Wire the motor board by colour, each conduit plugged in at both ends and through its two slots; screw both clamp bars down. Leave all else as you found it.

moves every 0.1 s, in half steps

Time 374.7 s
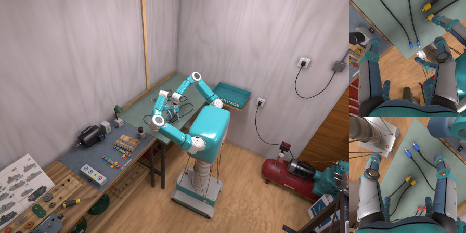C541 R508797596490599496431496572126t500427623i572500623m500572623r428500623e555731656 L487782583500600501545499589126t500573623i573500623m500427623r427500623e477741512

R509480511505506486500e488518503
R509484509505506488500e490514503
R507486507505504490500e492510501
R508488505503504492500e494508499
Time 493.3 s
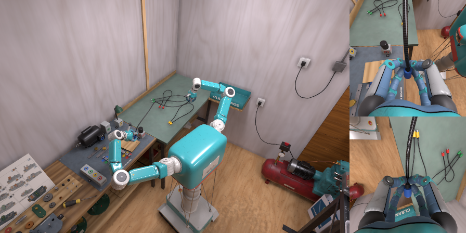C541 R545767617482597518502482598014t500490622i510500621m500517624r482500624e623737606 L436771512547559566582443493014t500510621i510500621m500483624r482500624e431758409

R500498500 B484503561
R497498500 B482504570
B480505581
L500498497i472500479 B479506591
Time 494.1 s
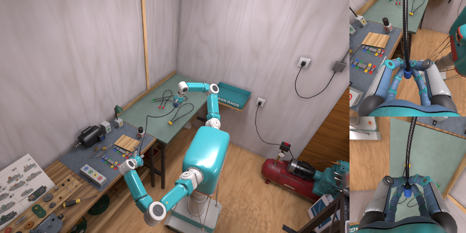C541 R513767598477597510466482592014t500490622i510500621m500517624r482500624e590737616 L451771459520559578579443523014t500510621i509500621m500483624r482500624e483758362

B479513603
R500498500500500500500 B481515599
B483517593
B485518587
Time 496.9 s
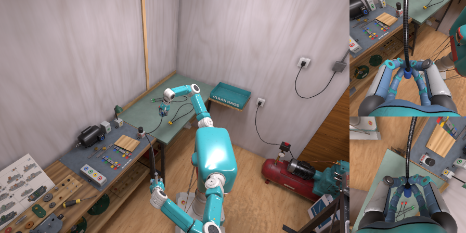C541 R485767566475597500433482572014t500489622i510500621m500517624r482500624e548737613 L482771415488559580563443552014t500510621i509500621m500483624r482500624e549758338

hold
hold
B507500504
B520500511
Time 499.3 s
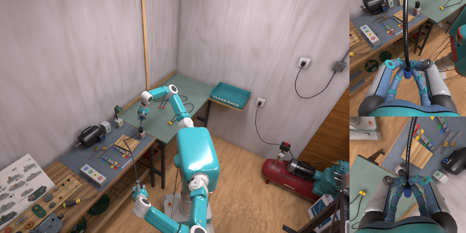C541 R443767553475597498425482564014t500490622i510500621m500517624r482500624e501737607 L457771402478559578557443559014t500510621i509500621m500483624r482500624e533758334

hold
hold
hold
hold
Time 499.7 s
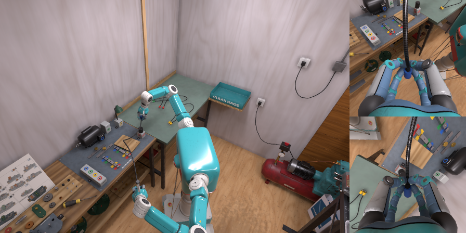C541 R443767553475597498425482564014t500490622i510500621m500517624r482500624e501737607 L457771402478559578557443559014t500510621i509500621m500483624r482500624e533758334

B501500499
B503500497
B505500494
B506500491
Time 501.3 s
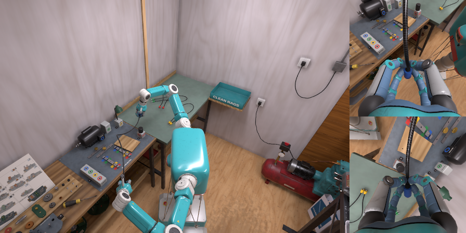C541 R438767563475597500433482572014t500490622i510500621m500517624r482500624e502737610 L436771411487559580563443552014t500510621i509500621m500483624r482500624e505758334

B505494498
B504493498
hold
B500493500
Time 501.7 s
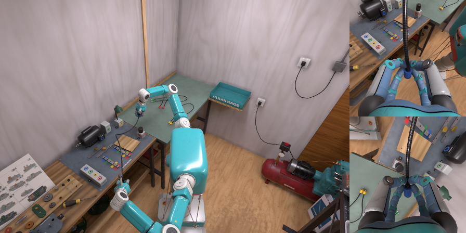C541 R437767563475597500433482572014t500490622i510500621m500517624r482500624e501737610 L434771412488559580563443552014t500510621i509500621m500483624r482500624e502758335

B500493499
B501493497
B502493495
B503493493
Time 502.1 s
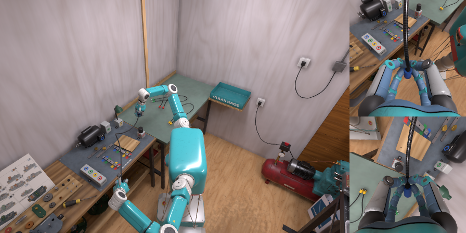C541 R436767564475597501434482573014t500490622i510500621m500517624r482500624e501737610 L431771413489559580564443551014t500510621i509500620m500483624r482500624e499758335

B504493493
B505492493
B507492492
B508491492
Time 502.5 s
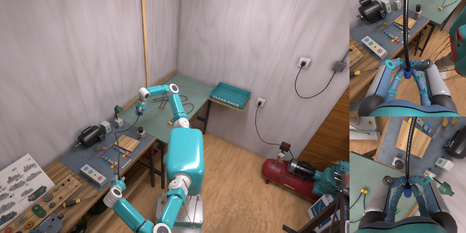C541 R437767567475597502436482575014t500490622i510500621m500517624r482500624e503737611 L427771416491559580566443549014t500510621i509500620m500483624r482500624e491758336

B508491496
B508490496
B508490496
B508489497
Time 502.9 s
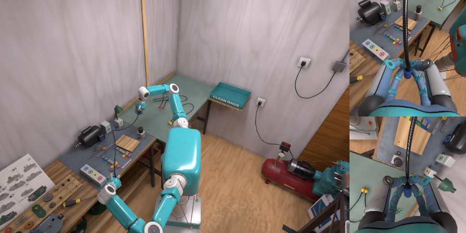C541 R436767571475597503440482578014t500490622i510500621m500517624r482500624e503737612 L419771420495559580568443546014t500510621i509500620m500483624r482500624e481758337

B508489497
B507488499
B506488500
B505487500
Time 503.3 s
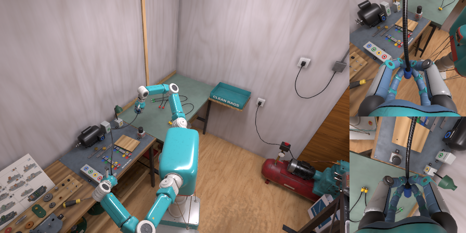C541 R434767574475597503442482579014t500490622i510500621m500517624r482500624e503737613 L413771424497559581569443544014t500510621i509500620m500483624r482500624e472758339

B504487499
B503487499
B502486500
B501486500
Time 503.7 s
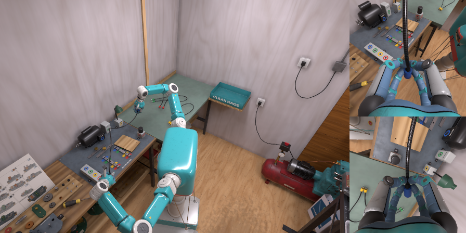C541 R433767575475597504443482580014t500490622i510500621m500517624r482500624e502737613 L411771425498559581570443544014t500510621i509500620m500483624r482500624e468758340

hold
hold
B499486498
B500486496
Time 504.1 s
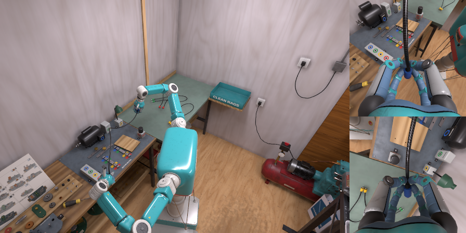C541 R433767575475597504443482580014t500490622i510500621m500517624r482500624e502737613 L410771425498559581570443544014t500510621i509500620m500483624r482500624e467758340

B501486496
B503486494
B504486494
B505485496
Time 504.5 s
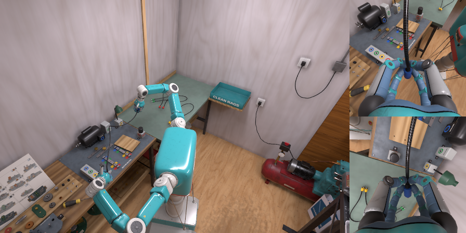C541 R433767578475597504445482582014t500490622i510500621m500517624r482500624e503737614 L405771429501559581571443541014t500510621i509500620m500483624r482500624e460758342

B505485496
B506484499
B507484498
B507483501
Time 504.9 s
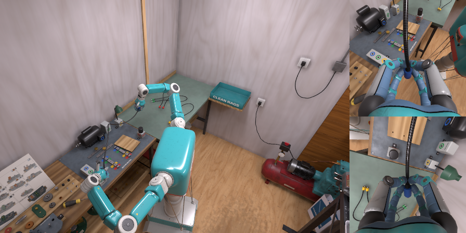C541 R434767581476597505449482584014t500490622i510500621m500517624r482500624e505737615 L400771434504559580573443538014t500510621i509500620m500483624r482500624e450758345

B507482503
B507482503
L504496501 B507481505
B506481505
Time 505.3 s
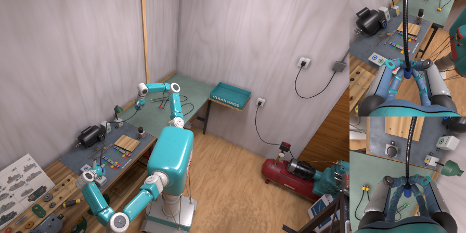C541 R433767585476597506452482586014t500490622i510500621m500517624r482500624e506737615 L393771439507559580574443535014t500510621i509500620m500483624r482500624e440758348

B506481507
B505480505
B503480507
B502480506
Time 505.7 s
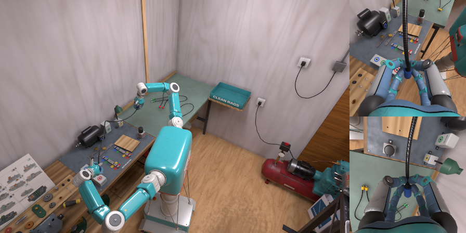C541 R431767587476597507454482587014t500490622i510500621m500517624r482500624e505737616 L389771442509559580575443534014t500510621i509500620m500483624r482500624e434758350

B501480504
B500480504
hold
B497480504
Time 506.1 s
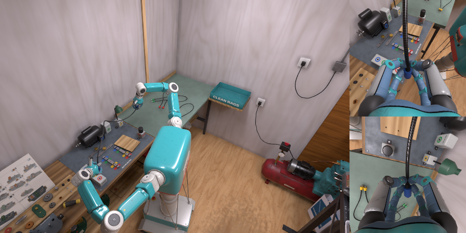C541 R429767587476597507453482587014t500490622i510500621m500517624r482500624e503737617 L387771442508559580575443534014t500510621i509500620m500483624r482500624e433758350

B498480500
R504496501 B499480497
R501498502 B500480496
B501480495
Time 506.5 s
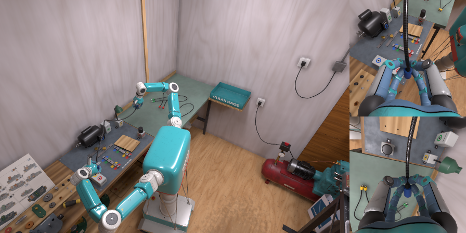C541 R430767589476597507455482588014t500490622i510500621m500517624r482500624e504737617 L385771444510559580575443533014t500510621i509500620m500483624r482500624e430758351

B502479496
B503479497
B505478499
B506478501
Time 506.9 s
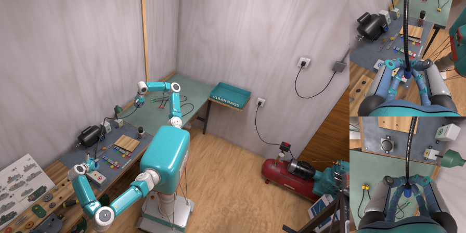C541 R432767592476597508459482589014t500490622i510500621m500517624r482500624e507737617 L381771450513559580577443530014t500510621i509500620m500483624r482500624e421758355

B506477505
B506476507
B506476508
B506475509
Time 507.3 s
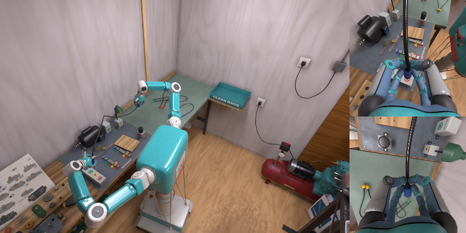C541 R432767597477597509463482591014t500490622i510500621m500517624r482500624e508737618 L375771456517559579578443526014t500510621i509500620m500483624r482500624e411758360

B506475509
B505475510
B504474511
B504474509
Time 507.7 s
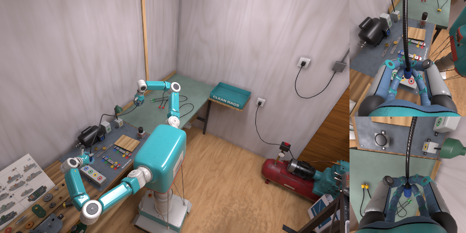C541 R431767600477597510466482592014t500490622i510500621m500517624r482500624e508737618 L370771461519559578579443524014t500510621i509500620m500483624r482500624e404758363

B503474509
B501473512
B500473511
B498473509
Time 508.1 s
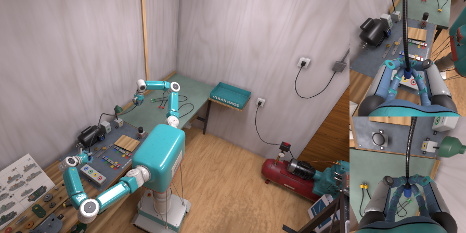C541 R429767601477597510466482592014t500490622i510500621m500517624r482500624e506737619 L368771462519559578579443524014t500510621i509500620m500483624r482500624e400758365

hold
hold
hold
hold
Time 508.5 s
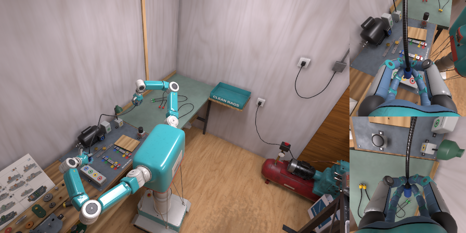C541 R427767600477597510464482592014t500490622i510500621m500517624r482500624e504737620 L369771460518559579578443525014t500510621i509500620m500483624r482500624e402758364

hold
hold
hold
R512512502504506498500 L477512512508498499500 B500500500
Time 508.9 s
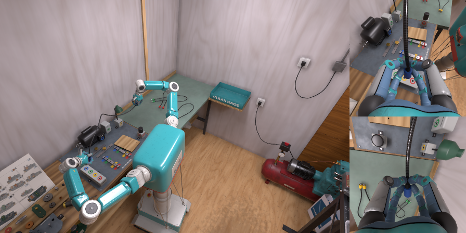C541 R428767600477597510465482592014t500490622i510500621m500517624r482500624e504737620 L368771461518559579578443525014t500510621i509500620m500483624r482500624e402758364

R521528504506510498500 L451528527517498495500
R520538507505512496500 L437538530519496494500
R533534506505514496500 L445534534520496496500
R536532504507514497500 L450528531521496498500
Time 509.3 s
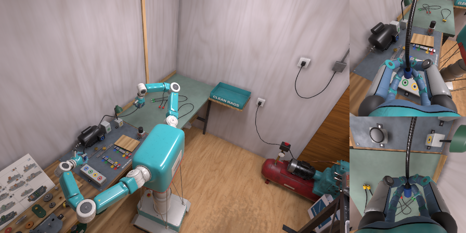C541 R433775601481597517473479594014t500490622i510500621m500517624r482500624e507739621 L355779468518546587576437517014t500510621i509500620m500483624r482500624e394766368

R524534505507514495500 L444534532520496496500
R519536505507514495500 L442538528519496494500
R524534505507512495500 L452542525519496494500
R528532504505512496500 L475550513518496497500
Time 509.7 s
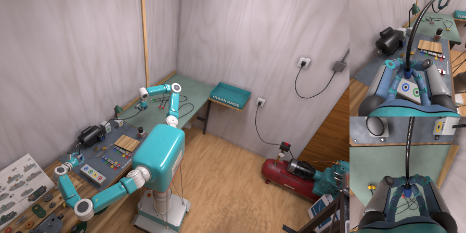C541 R438784603486596523482475595014t500490622i510500621m500517624r482500624e510741622 L343788474517532593572432510014t500510621i509500620m500483624r482500624e387778375

R526532504505512496500 L493562503516498497500e504546498
R521534504507512495500 L499568498510498498500
R519530505506512498500 L502564499
R514518503504508498500 L502540499
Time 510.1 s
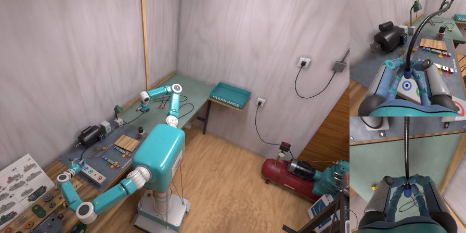C541 R443791604491596528490471595014t500490622i510500622m500517624r482500624e512743622 L343802474517526595571430507014t500510622i509500620m500483624r482500624e388787375

R507506501 L502512499
L502500499
hold
R502496499
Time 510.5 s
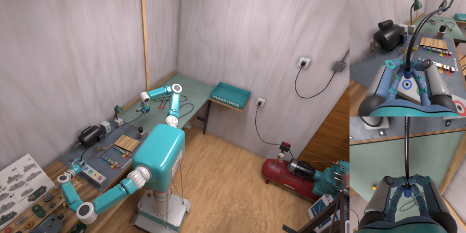C541 R443792604492595529490471595014t500490622i510500622m500517624r482500624e512744622 L343803474517526595572431507014t500510622i509500620m500483624r482500624e388788375

hold
L502500499
L501518502
L502538504497500499500
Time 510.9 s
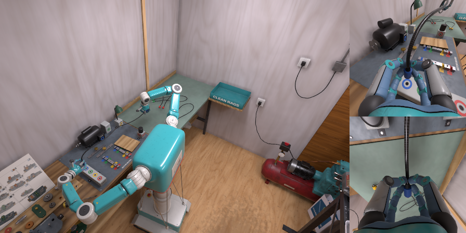C541 R443792604492595529490471595014t500490622i510500622m500517624r482500624e512744622 L343806475517526595571430507014t500510622i509500620m500483624r482500624e388789375

L502542504
L500536504
L501528502
L502522499
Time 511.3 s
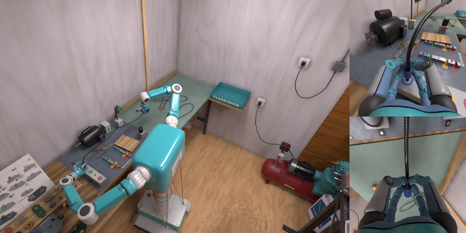C541 R443792604492595528490471595014t500490622i510500622m500517624r482500624e512744622 L342814475517527595571430508014t500510622i509500620m500483624r482500624e388793377

L502512499
hold
hold
L502498499
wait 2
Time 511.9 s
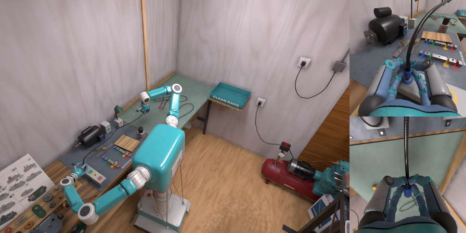C541 R443792604492595529490471595014t500490622i510500622m500517624r482500624e512744622 L343816475517527595571430508014t500510622i509500620m500483624r482500624e388795377

L500498500
L500502500
L502506499
L501508497
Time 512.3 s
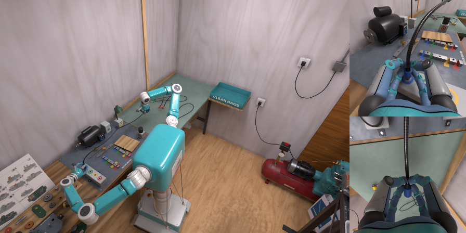C541 R443792604492595528490471595014t500490622i510500622m500517624r482500624e512744622 L342817476517527595571430508014t500510622i509500620m500483624r482500624e388795377

L501508497
L502510499499500498500
L500512500
L502514499
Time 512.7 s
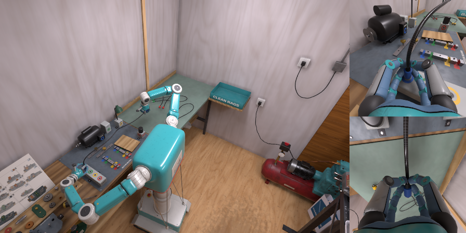C541 R443792604491595529490471595014t500490622i510500622m500517624r482500624e512744622 L342818475517527595571430508014t500510622i509500620m500483624r482500624e388796377

L502516499
L502520499
L502522499
L502516499
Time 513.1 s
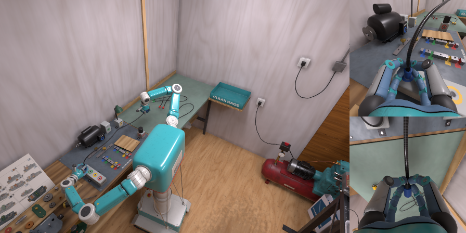C541 R443792604491595529490471595014t500490622i510500622m500517624r482500624e512744622 L342820475517527595571430507014t500510622i509500620m500483624r482500624e388797378

hold
hold
hold
L502512499
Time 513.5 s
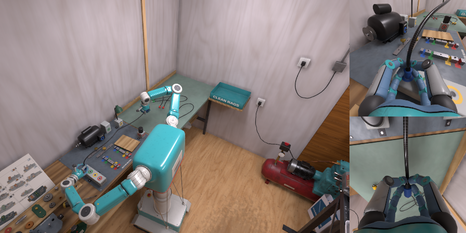C541 R444792604491595529490471595014t500490622i510500622m500517624r482500624e512744622 L342820475517527595571430507014t500510622i509500620m500483624r482500624e388797378

L502510499i473500480m500536474r537500474
Lt500486491i481500487m500528482r529500482
Lt500501498i499500498m500509494r510500494
Lt500512501i513500502m500495499r496500499
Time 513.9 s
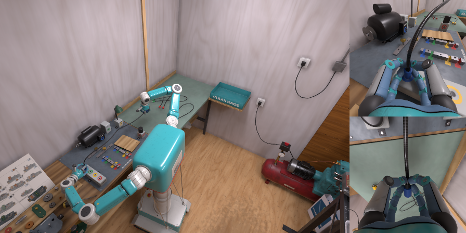C541 R443792604491595529490471595014t500490622i511500622m500517624r482500624e512744622 L342820475517527595571430507015t500511622i509500620m500482624r481500624e388797378

Lt500514501i515500503m500493499r494500499
Lt500514502i516500503m500493500
Lt500506501i508500502m500494500r495500500
Lt500501501i503500501m500493501r498500500
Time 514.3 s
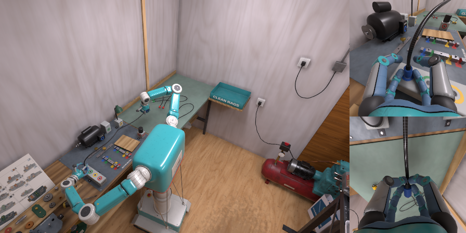C541 R443792604491595529490471595014t500490622i511500622m500517624r482500624e512744622 L342821475517527595571430508033t500525623i525500623m500479622r476500623e388797378

Li499500500m500493501
Lt500499500
Lm500493502
hold
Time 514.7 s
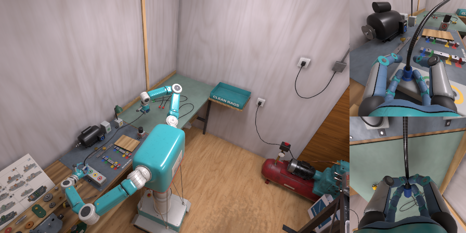C541 R443792604491595529490471595014t500490622i511500622m500517624r482500624e512744622 L342821475517527595571430508032t500524623i524500623m500478622r476500623e388797378

Lm500492502r501500500
R502496499 L500500496
R504488505 L497492482m500492502e504488490
R508480508 L494482466e509480481
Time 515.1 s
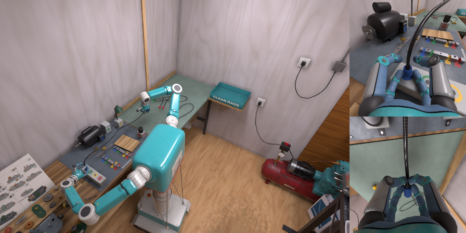C541 R444791605492595529490471595014t500490622i511500622m500517624r482500624e512744622 L342820474517528595571430508036t500524623i524500623m500475623r476500623e388796377

R509476511 L494468459
R509476511 L496452465498500501500m500503500
R510476513 L496422476490504506500m500505499
R509476511 L499394487479508513500
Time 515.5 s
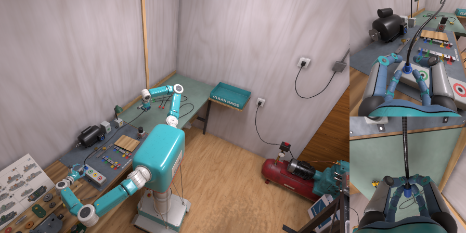C541 R445786607492595529490471595014t500490622i511500622m500517624r482500624e515744622 L341810466517531594572432509038t500524623i524500623m500473624r476500623e390788373

R509476511 L508384499468510518500
R510476513 L516386508463510520500
R509478511 L532396525463512520500m500501500
R508480510 L548404541464514517500
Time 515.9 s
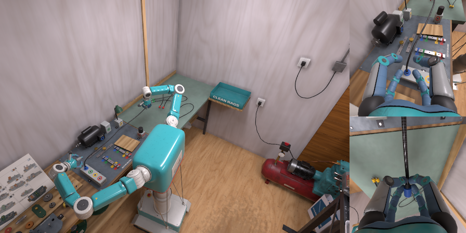C541 R447781610492596528490471595014t500490622i511500622m500517624r482500624e517744622 L345786468518556581582446519035t500524623i524500623m500475623r476500623e387771376

R506482508 L558408551464516517500e476430551
R508484508 L562418559464516517500
R508486508 L562452576463518515500
R505488507 L560486592464520513500
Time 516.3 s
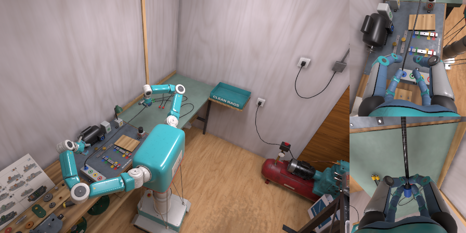C541 R448778611492595529490471595014t500490622i511500622m500517624r482500624e518744621 L358771481519578559591463521035t500524623i524500623m500476623r476500623e380757391

R502490506 L558504602463522511500
R504492505 L558510606463522511500
R505492502 L559510605468518511500e491464634
R505494502 L560512603473516509500e505468630
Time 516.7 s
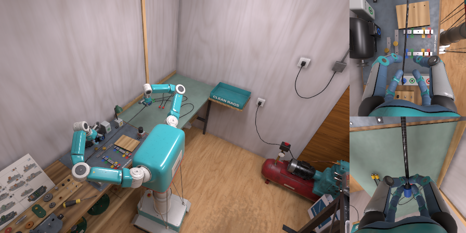C541 R448777612492596528490471595014t500490622i511500622m500517624r482500624e519744621 L370774504519593533596476515035t500524623i524500623m500476623r476500623e375750420

L560512603483512505500e513480618
L558514602490506502500
L559518599
L560522596
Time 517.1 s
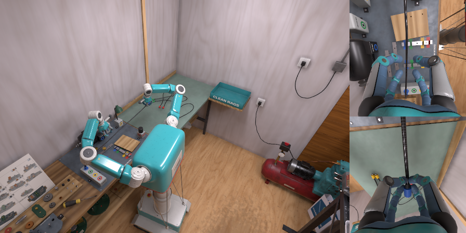C541 R448777612492596528490471595014t500490622i511500622m500517624r482500624e519744621 L381777523518596522597479511035t500524623i524500623m500476623r476500623e379747445

L561528594
L557530584
L535520553
L514504518
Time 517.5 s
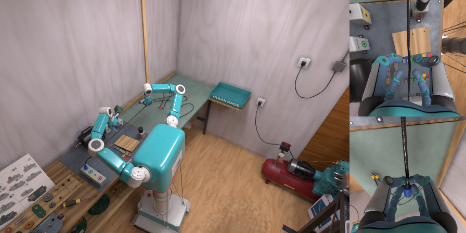C541 R449777613492596528490471595014t500490622i511500622m500517624r482500624e519744621 L394784543518596522597479511035t500524623i524500623m500476623r476500623e385749460

L503496501
hold
hold
L502498499
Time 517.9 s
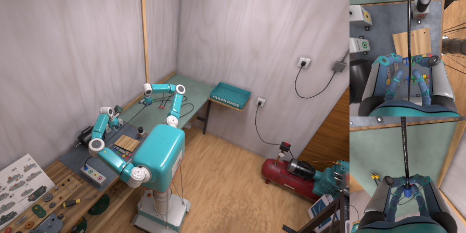C541 R448777612492596528490471595014t500490622i511500622m500517624r482500624e519744621 L394784543518596523597479511035t500524623i524500623m500476623r476500623e385749461

hold
hold
L511504506494494507500
L522510510489490511500
